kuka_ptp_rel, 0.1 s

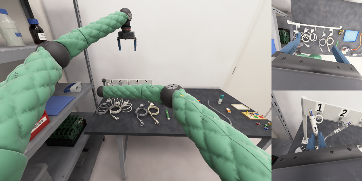R joints 90 -12 -105 61 25 -62 -110, 982 383 182, 92 11 -37, 26 -89 38, 11. L joints 109 24 -82 55 89 -103 31, 1010 212 535, 20 0 -98, 0 -100 0, 110. Torso joints 632. Camera 158 19 620, 88 13 -46, 15 -99 0

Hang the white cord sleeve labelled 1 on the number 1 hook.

R: PTP_REL {A1 -0.23, A2 -0.26, A3 -0.16, A4 -0.70, A5 -0.31, A6 0.38, A7 0.05}
R: GRIP(0.3)
